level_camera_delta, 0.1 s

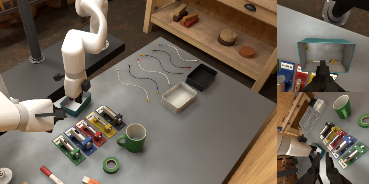R -206 725 548, 54 61 58, 13 62 -78, 14. L -178 851 734, 0 100 0, 41 0 91, 0. Camera 1736, 7 73 68, 100 -9 0

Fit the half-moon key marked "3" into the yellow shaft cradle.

R500500500 L502527500500502501500
